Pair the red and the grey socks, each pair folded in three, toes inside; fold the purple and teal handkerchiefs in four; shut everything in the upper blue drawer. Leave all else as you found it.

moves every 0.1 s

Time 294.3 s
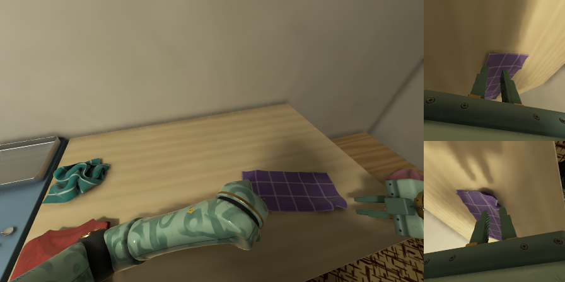C541 R596610309472584547490546412019e638524228 L524609309527583548487454588023e447599278 E500542

R495479502485505503500 L490478500485493499500e510490509
R495479501485505504500e500503508 L490477500485493499504e499477523
R495480501485504503500e500505510 L490477500486493499500e490466532
R495480501486504503500 L489478500486493499500e483460534
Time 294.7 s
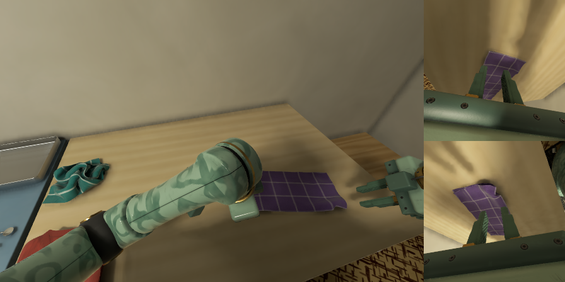C541 R594601310471591529482525405025e638525232 L520599308525591532477474594027e448591286 E500542

R492483504489507502500 L479483503488489499500e471459531
R486490507493509499503 L467489507492485500500e462466521
R482493508495509498500 L460492510494483500500
R482493508497509498500 L459493510495482500500
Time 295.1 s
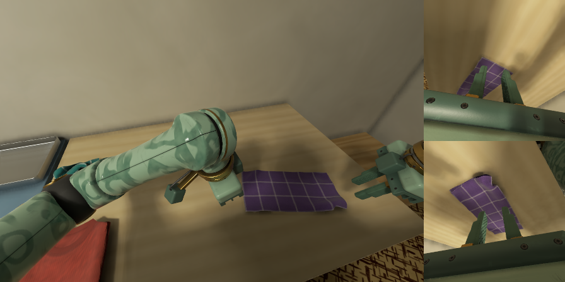C541 R589596312474594520470512405028e635518241 L508593311521595524458486590027e433577295 E500542

R483494508497510499500 L461494510495482501500
R483494508496510499500 L461493510495482501500e467483500
R483494508496510498500 L461493510495482500500e468485497
R482493507497509498500 L460494510495482500500e468484496
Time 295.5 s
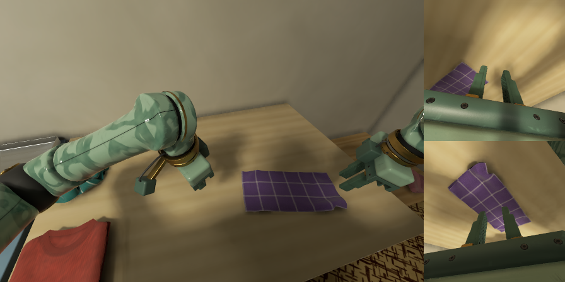C541 R581594316479596518456508410028e627507252 L491591316514597522436492576027e418569295 E500542

R482493507497509499500 L460494509495482501500e469484494
R483494507496510499500 L462493509496483501500e471484493
R483494508496510498500e480487519 L462493510496483501500e472484491
R483494508496509498500e484494517 L461494509495482501500e473485490
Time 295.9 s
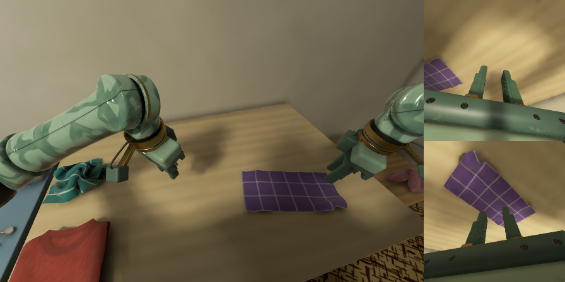C541 R573591320484598516444504418028e617500261 L473588320508598518418496557027e405562292 E500542

R483494507496509499500e486497516 L461493509495482501500e475486489
R483494507497510499500e486498515 L462493509496482500500
R482494507497510498500e486498515 L462498506497483500500
R482494507496509498500e486500516 L462503502498484500500
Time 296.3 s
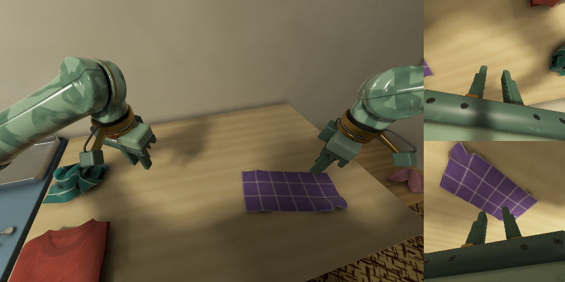C541 R566589323489599512432501427028e611498267 L456586324504599514405499532027e394558286 E500542

R488495505497506499500e491500510 L463505500499484500500
L463507500499484500500
L463506500500484501500
L463506500500484501500
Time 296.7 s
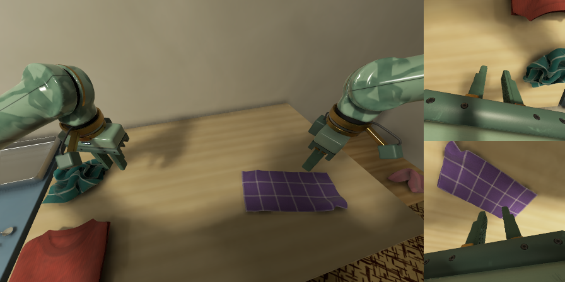C541 R563588324490599510428500431028e608498270 L440589324501599513400500508027e384557277 E500542

L463506500499484500500
L463506499499484500500
L463506499499484500500
L463506500499484500500
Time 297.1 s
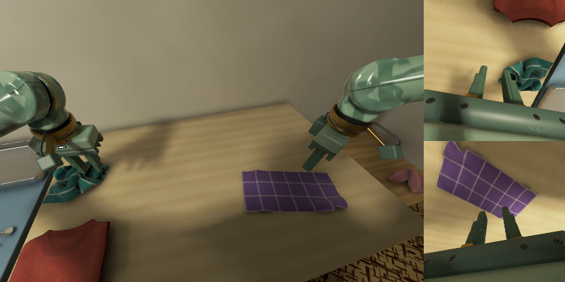C541 R563588324490599510428500430028e609498270 L424591324498599512401500484027e376556268 E500542

L463506500500483500500e489500481
L463506500500483500500e490501481
L463506500499484500500e492500484
L463506500499484500500e492499484
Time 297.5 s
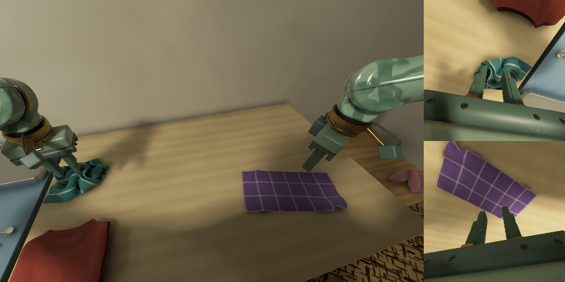C541 R563588324490599510428500430028e609498270 L407595325496599510409500459027e372556260 E500542

L468509500500486500500e494500487
L474513500500487500500
L477515500500488501500
L476515500500488501500
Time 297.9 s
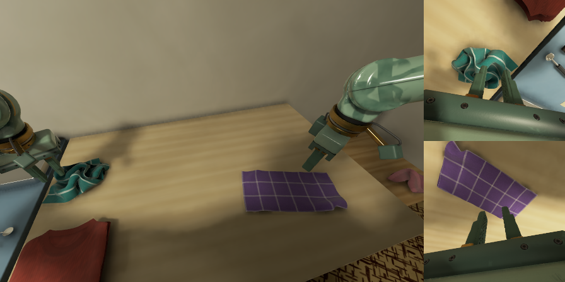C541 R563588324490599510428500430028e609498270 L395600325494600508419500442027e369556255 E500542

L477515501501488500500
L477515501501488500500
L477515500500489501500
L478514500500489501500
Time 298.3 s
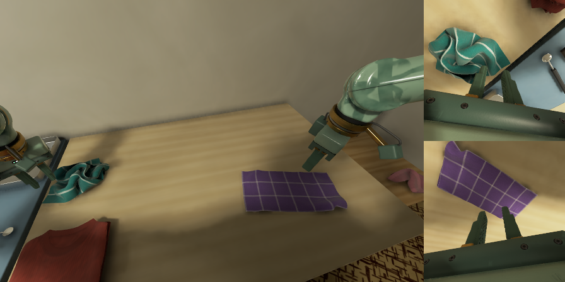C541 R563588324490599510428500430028e609498270 L384607325493599507431500428027e368557252 E500542

L485509500500492500500
hold
hold
hold
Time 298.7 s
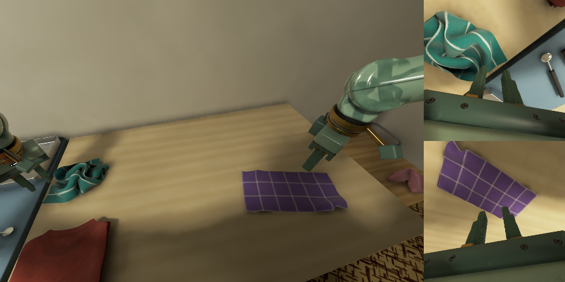C541 R563588324490599510428500430028e609498270 L380609325492600506436500423027e368557252 E500542

L497508497499500499500
L494517494498499497497
L493519493498499496500
L494519493498499497500
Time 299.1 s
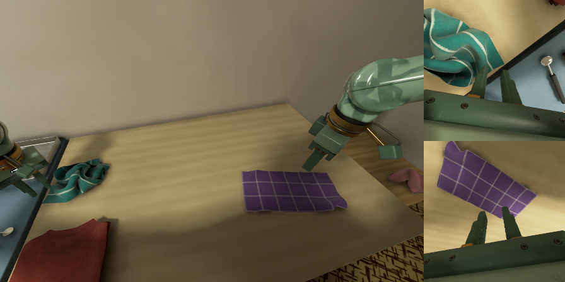C541 R563588324490599510428500430028e609498270 L378615324496600504437500423024e368558250 E500542

L497519496498499498500
L501518501
L504512504
L504506505
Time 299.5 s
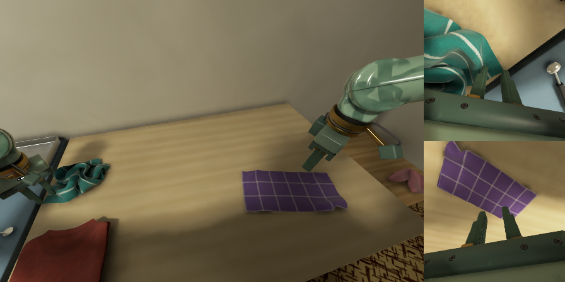C541 R563588324490599510428500430028e609498270 L378623323498600502437500422024e369561251 E500542

L505502505
L504502505
L502504503
L501505501
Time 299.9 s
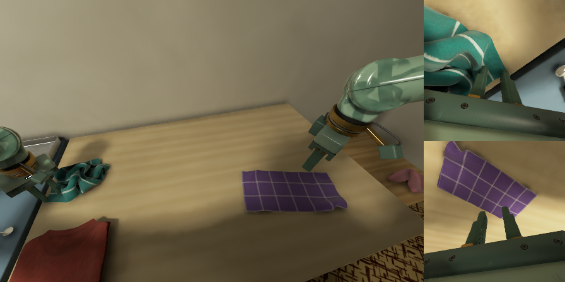C541 R563588324490599510428500430028e609498270 L380625326498600502437500422024e371563253 E500542

hold
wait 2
L500502499
L500502499500500500496
hold
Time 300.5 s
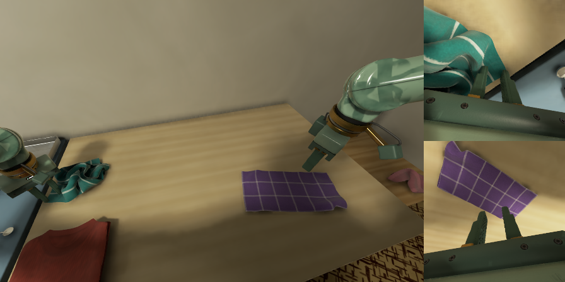C541 R563588324490599510428500430028e608498270 L379625326498600502437500422020e371563253 E500542

hold
hold
L500502500500500500496
hold
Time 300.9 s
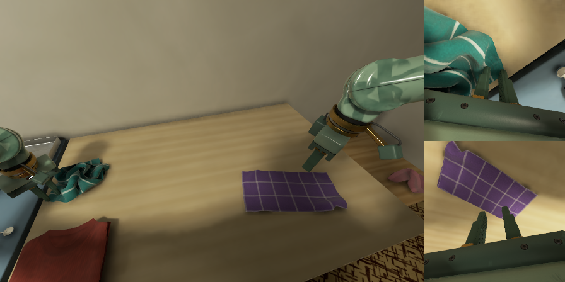C541 R563588324490599510428500430028e608498270 L379625326498600502437500422017e371563254 E500542

hold
L500502499500500500497
hold
hold
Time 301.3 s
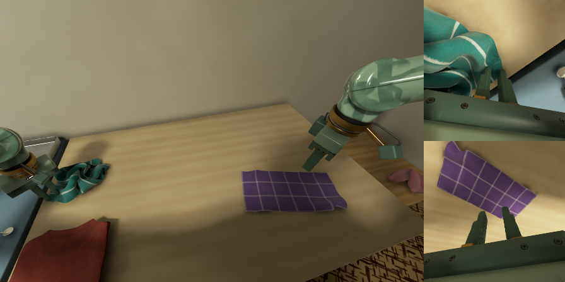C541 R563588324490599510428500430028e608498270 L380625326498600502437500422014e371563254 E500542

L500502499500500500496
hold
L500502500500500500497
hold
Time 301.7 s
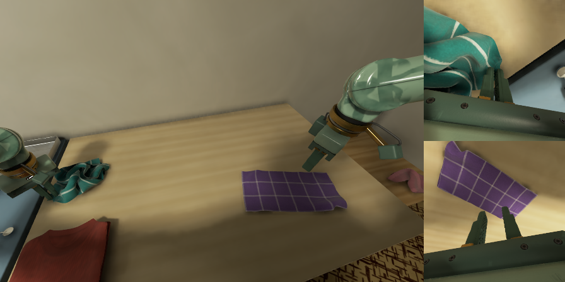C541 R563588324490599510428500430028e608498270 L380625326498600502437500422005e371563254 E500542

L500502499500500500504
L500502499500500500497
hold
L500502500500500500505
